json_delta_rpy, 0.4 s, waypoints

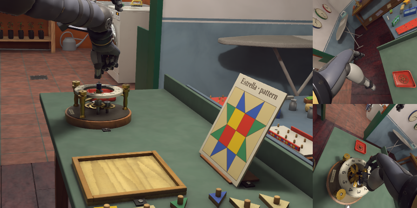R 464 -309 924, 2 3 -100, 62 79 4, 3, tips 18 35 106, 19 60 107, 7 45 63, -10 43 56, -22 42 51. L 631 -25 1109, 0 0 -100, -100 0 0, 96, tips 15 12 123, 21 -106 124, 4 -106 125, -13 -107 122, -28 -104 102. Base. Camera -137 -1465 1230, 55 79 -28, 83 -56 5

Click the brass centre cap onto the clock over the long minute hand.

{"right": {"position": {"x": 0.2, "y": -0.9, "z": -5.6}, "rotation": {"roll": -0.2, "pitch": 0.0, "yaw": 0.0}, "grip": 0.00, "thumb": {"thumb_x": 0.8, "thumb_y": 5.9, "thumb_z": -2.4}, "index": {"index_x": 0.9, "index_y": -6.0, "index_z": -3.0}, "middle": {"middle_x": 0.0, "middle_y": 0.0, "middle_z": -0.1}, "ring": {"ring_x": -0.1, "ring_y": 0.2, "ring_z": -0.1}, "little": {"little_x": 0.3, "little_y": 0.0, "little_z": -0.1}}, "left": {"position": {"x": 0.2, "y": 0.6, "z": -0.1}}}
